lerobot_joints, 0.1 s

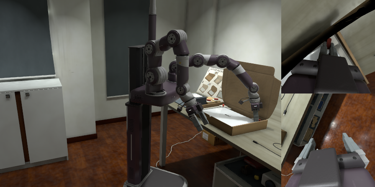R joints 16 -7 62 120 -12 -30 1, 369 -253 160, 56 -5 -82, -8 -100 1, 93. L joints 8 69 7 60 1 32 -4, 626 270 61, 21 2 -98, 9 -100 0, 12. Torso joints 718. Base. Camera 595 -1422 662, -44 85 -27, 89 46 1
{"right_j1.pos": 16.0, "right_j2.pos": -6.6, "right_j3.pos": 61.9, "right_j4.pos": 119.8, "right_j5.pos": -12.5, "right_j6.pos": -29.6, "right_j7.pos": 1.1, "right_grip.pos": 99, "left_j1.pos": 8.4, "left_j2.pos": 69.4, "left_j3.pos": 6.8, "left_j4.pos": 60.0, "left_j5.pos": 1.4, "left_j6.pos": 31.7, "left_j7.pos": -4.4, "left_grip.pos": 13, "t1.pos": 718.0, "forward.pos": 0.0, "left.pos": 0.0, "turn_left.pos": 0.0}

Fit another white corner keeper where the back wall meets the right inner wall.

{"right_j1.pos": 15.9, "right_j2.pos": -6.5, "right_j3.pos": 61.8, "right_j4.pos": 119.6, "right_j5.pos": -12.3, "right_j6.pos": -29.4, "right_j7.pos": 1.1, "right_grip.pos": 99, "left_j1.pos": 8.4, "left_j2.pos": 70.1, "left_j3.pos": 6.7, "left_j4.pos": 59.4, "left_j5.pos": 1.4, "left_j6.pos": 31.6, "left_j7.pos": -4.4, "left_grip.pos": 9, "t1.pos": 717.6, "forward.pos": 0.0, "left.pos": -0.1, "turn_left.pos": 0.0}
